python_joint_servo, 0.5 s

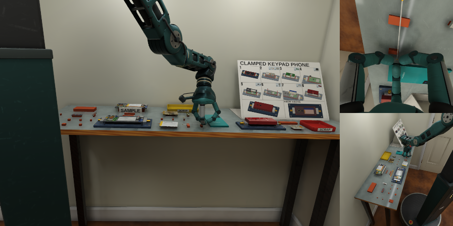R joints -7 35 44 -20 -110 -22, 511 7 11, 11 -7 -99, 86 51 6, 13, tips 0 -15 136, 13 8 137, -12 7 137. Torso joints 719. Base. Camera -163 -530 296, 64 72 -28, 75 -66 3
arm.servo_j([-0.125, 0.604, 0.760, -0.342, -1.916, -0.389])
arm.gripper.move(0.013)
arm.move_thumb(0.000, -0.015, 0.136)
arm.move_index(0.013, 0.008, 0.137)
arm.move_middle(-0.012, 0.007, 0.137)
torso.move(0.719)
base.move(0.000, 0.000, 0.000)

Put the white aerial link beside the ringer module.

arm.servo_j([-0.135, 0.567, 0.847, -0.330, -1.958, -0.313])
arm.gripper.move(0.012)
arm.move_thumb(0.000, -0.014, 0.136)
arm.move_middle(-0.012, 0.008, 0.137)
